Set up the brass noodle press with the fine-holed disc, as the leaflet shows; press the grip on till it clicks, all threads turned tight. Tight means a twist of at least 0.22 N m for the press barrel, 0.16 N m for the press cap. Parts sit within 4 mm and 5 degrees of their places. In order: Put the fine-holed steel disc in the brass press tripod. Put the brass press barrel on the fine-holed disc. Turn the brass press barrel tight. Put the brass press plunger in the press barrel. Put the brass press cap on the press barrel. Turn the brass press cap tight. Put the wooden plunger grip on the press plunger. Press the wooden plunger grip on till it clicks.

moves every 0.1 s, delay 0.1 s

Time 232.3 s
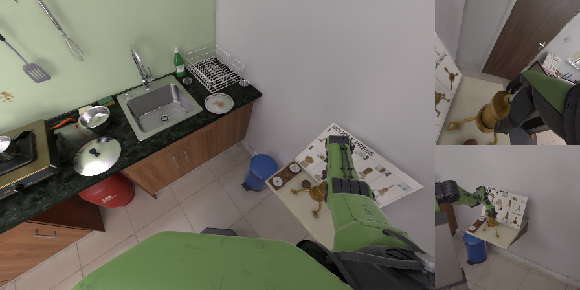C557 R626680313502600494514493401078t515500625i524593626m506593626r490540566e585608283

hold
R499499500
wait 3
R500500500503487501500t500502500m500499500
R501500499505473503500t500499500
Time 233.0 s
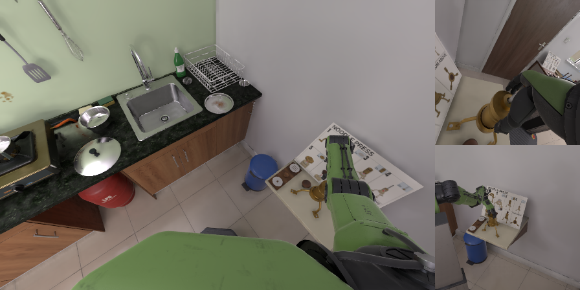C557 R626680313502600494516494401078t515500625i524593626m506593626r490540566e585610280

R501500496506463504500t500506500i500497500m500497499
R501499498506457505500t500499500i500500499m500499500
R501500499505452504500t500507500i500497500m500497500
R501500501503451503500t500499500i501500500m500501500
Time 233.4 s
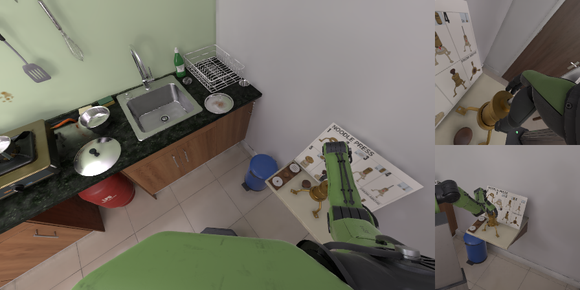C557 R627680313497600502566504425074t515503625i523592625m506591625r490540566e587619259

R500501502502451501500i500499500
R499500502501452498500t499500500i500498500m500498500
R498500501500455497500t500503500i500495500m500495500
R498500501500461496500i500494500
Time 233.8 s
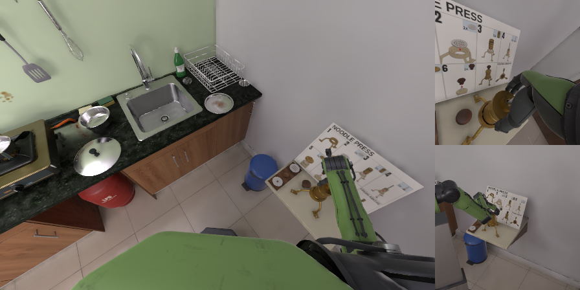C557 R627680313496600501599504486071t515503625i524590625m506590625r490540566e591619241

R498501501500473496500t500503500i500495500m500495500
R499501501500487498500t500503500i500499500m500495500
Rt500502500i500498500m500499500
R499500501500501500500t501521499i499488500m500491499r500500498
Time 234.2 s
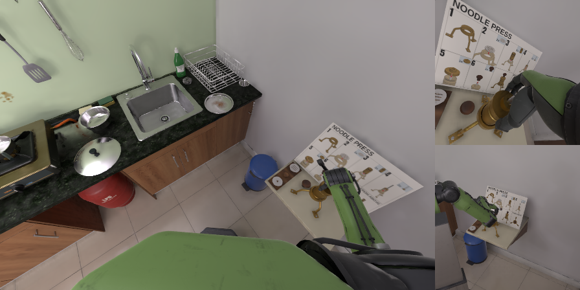C557 R627680313500600500598500519065t515506625i524586625m506586625r490540566e593617235

R499500501t502539493i498479498m500483496r500500497
Rt504547488i498475496m500477494
Rt504545489r500500497
Ri498475496r500500497
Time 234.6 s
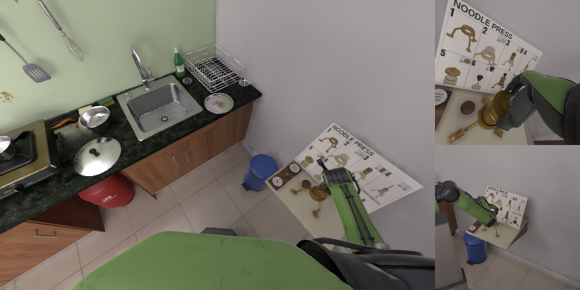C557 R626680313499600500598501518061t515509625i524585625m506585625r490540562e593618236

R500499500501501500500t503539491i498478497m500480496
R500499500501508501500t502531494i498483498m500484497r500500497
R501499500500517502500t502523497i499487499m500488498
R501500499500526503500t503517499i499490500m500490499r500501497
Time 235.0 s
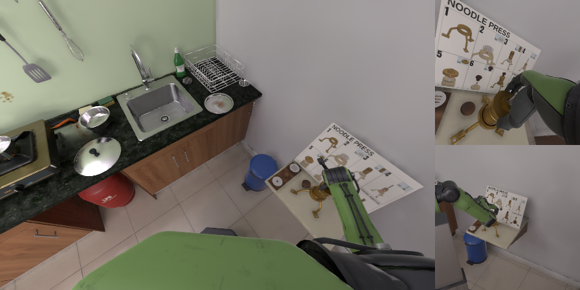C557 R626680314498600501600502507061t511508624i524584625m507585625r490540559e592618238

R500500498500532503500t506512500i499493500m499493500
R500500497500535503500t510508500i497495500m499494500
R500500498499536502500t512509500i497493499m499492499r500501499
R500500499499536501500t510518499i497489499m500488498r500502500
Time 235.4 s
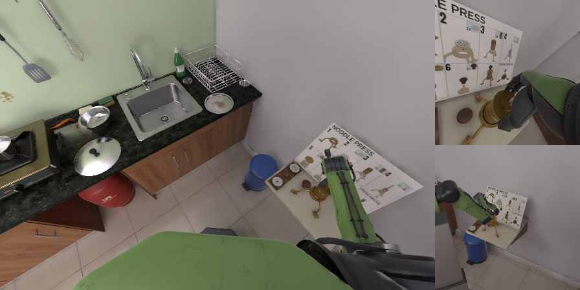C557 R627680313494600503592506461063t515508624i525585625m506586626r490541557e589620250

R499500499498535499500t506530495i497483498m500484496
R498499499498533499500t504533494i497482498m499482496r500501500
R498499499497530498500t508532495
R497500498498521498500t509529496i497484499m499483497r500500499
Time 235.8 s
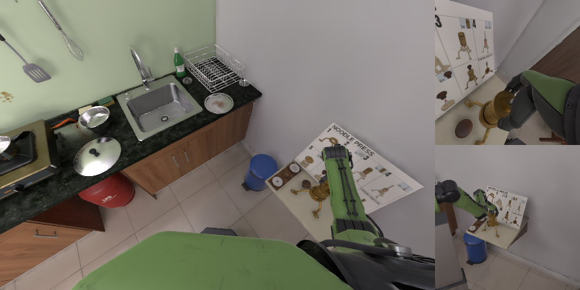C557 R627680313497600503566504425060t512510624i525584625m507586625r490543557e586618262

R496500497498510499500t511524497i497486499m499485498
Rt512519498i497488499m499487498
Rt513516499i496490499m498489498
Rt510513500i497491500m499491499
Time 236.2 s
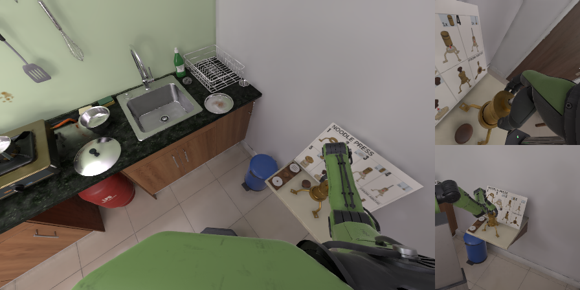C557 R627680313498600502560503420061t514509624i526585625m506586626r490543556e586617265

Rt503506500i498496500m500496500
Rt497500500i501500500m501500500
Rt496499500i501501500m500502500
Rt497498500i500502500m500503500
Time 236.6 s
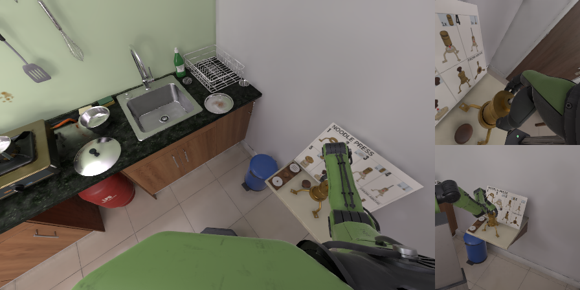C557 R626680313498600502559503420065t514507624i527586625m507588626r490543556e586617265

Rt498497500i499503500m500504500
Rt500492500i498507500m500507500r500499503
Rt502494500m500503500r500499505
Ri498503500r500499505
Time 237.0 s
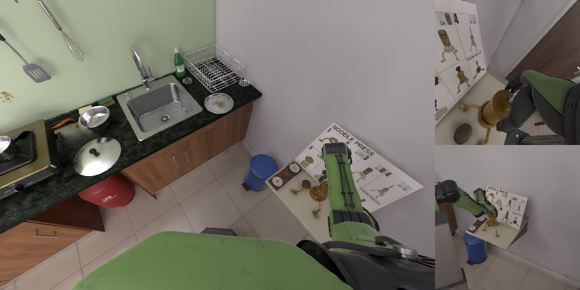C557 R626680313498600502559503419077t513501625i525593626m507594626r490542559e586617265

Rr500499506
Rt501500500r500499505
Rr500499504
hold
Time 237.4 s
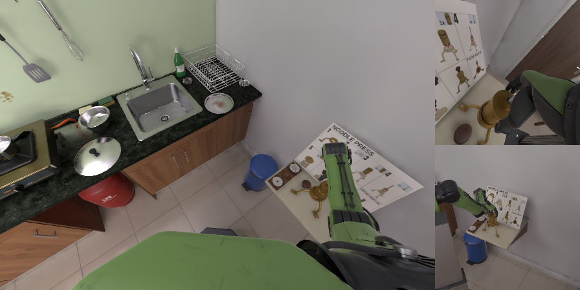C557 R626680313498600502559503419078t515501624i524593626m507593626r490541565e586617265

hold
R501494500500496500500
R501484500501490499500
R500474500502483498500
R499467499502477497500
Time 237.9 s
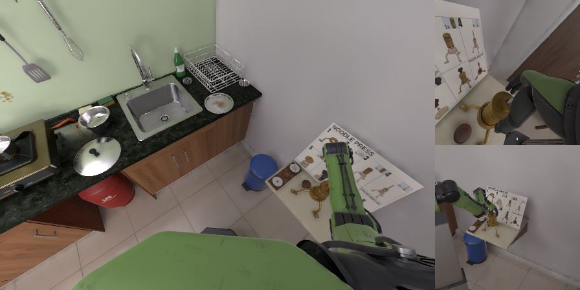C557 R627676313499600502566503425078t515501624i524593626m507593626r490540566e588618259

R504463499501473496500
R511463501501473494500
R522468504501473491500
R531474506501474489500t500501500i500499500m500499500
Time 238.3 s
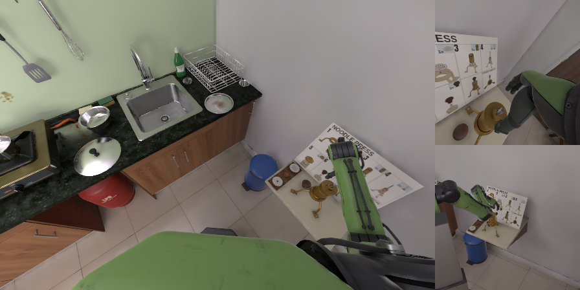C557 R630660313505600505589498455078t515501624i524593626m507593626r490540566e597614247

R537478506500475488500t500504500i500496500m500496500
R540481507499475487500i500496500m500496500
R541482508499475487500t500504500i500496500m500495500
R541482509499475487500t500504500i500496500m500495500
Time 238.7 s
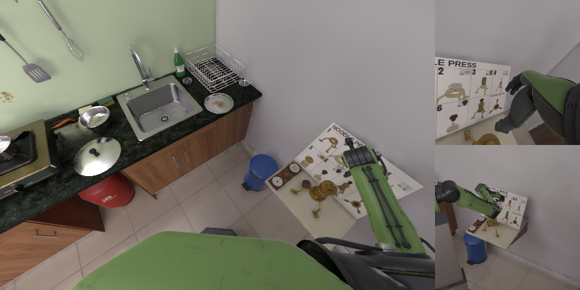C557 R646652316520598509598481491071t515504624i524590626m507590626r490540566e607604239

R540481510498475487500t500501500i500499500m500499500
R538480511498475487500t501514500i500494500m500494499r500500499
R534479512497475488500t500501500i500499500m500499500r500500501
R529479512496475488500t501512499i500494500m500493499r500500499
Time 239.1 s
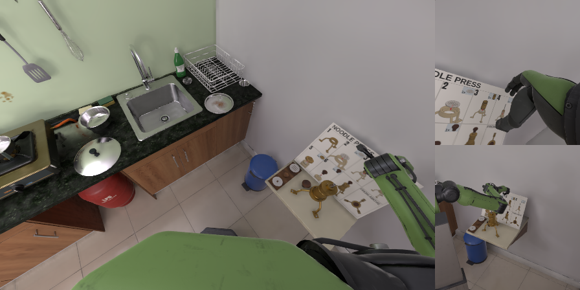C557 R663644321533593515589464526058t515512625i524585626m507584625r490540565e616591234

R524478513496475489500t500495500i500501500m500502500r500500501
R519477514496474490500t500496500m500502500
R514477514495474490500
R510478514494474490500
